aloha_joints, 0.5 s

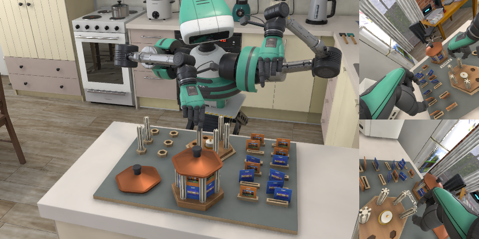R joints 120 10 -88 85 -97 67 -139, 527 147 146, 3 1 -100, 78 63 3, 12, tips 16 29 124, 16 67 126, 7 45 64, -10 43 56, -22 41 51. L joints -11 102 72 115 97 -102 41, 400 331 289, -1 2 -100, -99 -12 1, 29, tips 15 -16 124, 15 -77 126, 6 -43 74, -10 -40 66, -22 -39 60. Torso joints 183. Base. Camera 1479 558 718, -79 -40 -47, -43 90 -3
[-0.185, 1.784, 1.265, 2.004, 1.701, -1.783, 0.718, 0.30, 0.015, -0.016, 0.124, 0.015, -0.077, 0.126, 0.006, -0.043, 0.074, -0.010, -0.040, 0.066, -0.022, -0.039, 0.060, 2.096, 0.172, -1.531, 1.479, -1.696, 1.163, -2.424, 0.12, 0.016, 0.029, 0.124, 0.016, 0.067, 0.126, 0.007, 0.045, 0.064, -0.010, 0.043, 0.056, -0.022, 0.041, 0.051, 0.183, 0.000, 0.000, 0.000]

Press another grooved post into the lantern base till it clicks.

[-0.186, 1.783, 1.265, 2.004, 1.701, -1.783, 0.718, 0.31, 0.015, -0.016, 0.124, 0.015, -0.077, 0.126, 0.006, -0.044, 0.073, -0.010, -0.041, 0.066, -0.021, -0.039, 0.060, 2.161, 0.297, -1.571, 1.566, -1.741, 1.296, -2.169, 0.19, 0.015, 0.024, 0.124, 0.015, 0.070, 0.126, 0.006, 0.044, 0.074, -0.010, 0.041, 0.065, -0.021, 0.040, 0.058, 0.183, 0.000, 0.000, 0.000]
